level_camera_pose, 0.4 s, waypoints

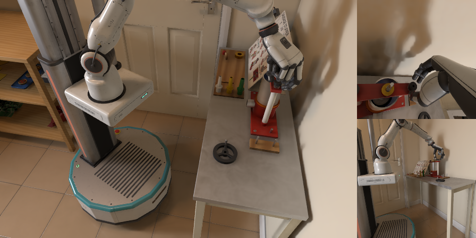R 383 595 782, 2 100 1, 73 -1 -69, 38, tips 21 36 176, 33 96 178, 9 96 177, -14 58 90, -31 56 81. Base. Camera 1594, -1 71 70, 100 1 0
R596649445502600501573499431038t500500500i500500500m500500500r500500500l500500500 B500500500

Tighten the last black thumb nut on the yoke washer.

R603648446500600500571500429030t501501501r500499503l501500503
